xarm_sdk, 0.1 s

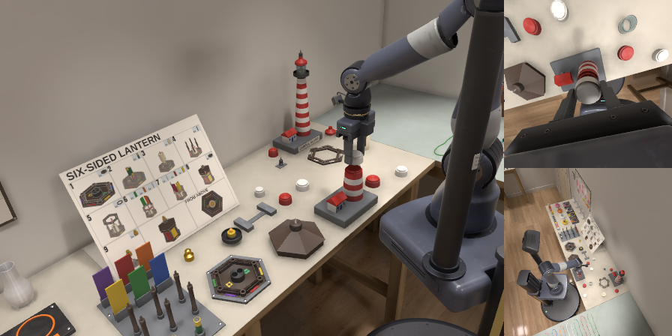R 293 167 166, 0 0 -100, 41 -91 -1, 46. Base. Camera -595 733 772, 82 -25 -52, -34 -94 -8
arm.set_servo_cartesian([292.9, 167.0, 165.6, -179.7, 0.1, 24.0])
arm.set_gripper_position(358)
base.move(0.0, 0.0, 0.0)

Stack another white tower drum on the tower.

arm.set_servo_cartesian([293.7, 166.5, 152.3, -179.7, 0.2, 24.0])
arm.set_gripper_position(284)
base.move(0.0, -0.1, 0.0)
